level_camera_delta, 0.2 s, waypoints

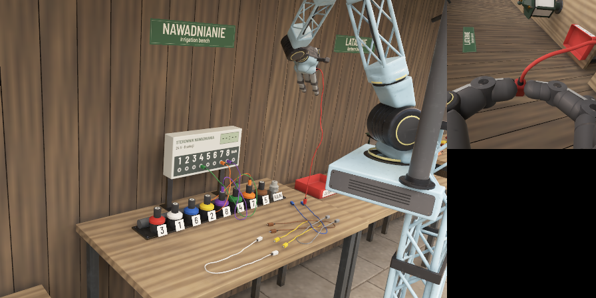R 415 148 1874, 51 34 79, -18 94 -29, 7, tips 0 -17 157, 30 99 175, 0 13 159, -30 95 176. Camera 868, 2 28 96, 100 -8 0

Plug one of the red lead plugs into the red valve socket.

R457503471494493488493t500517490i500500500m500474483r500501500
